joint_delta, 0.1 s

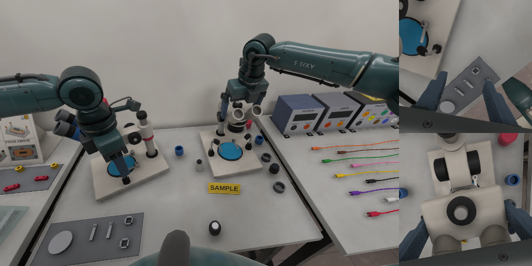R joints 99 37 -95 82 -90 82 -145, 574 -198 982, 19 3 -98, 17 -98 0, 104. L joints 102 45 -99 114 98 -86 11, 410 161 960, 0 -1 -100, -84 -54 0, 54. Torso joints 366. Base. Camera 114 -10 1302, 75 -9 -66, -12 -99 0

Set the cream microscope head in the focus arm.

R502501501502502503501490 L500501500502500500501500 B500500500
